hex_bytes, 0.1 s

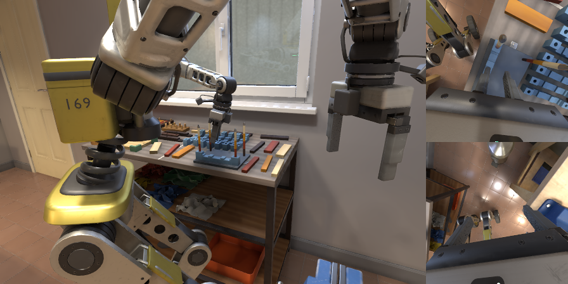R 235 171 389, 0 100 0, 21 0 -98, 110. L -6 305 922, -23 97 7, 29 0 96, 29. Base. Camera 402, -1 33 94, 100 4 0

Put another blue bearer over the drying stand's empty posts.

8008008008008008000007E58637BB8247FC721BCA800800800
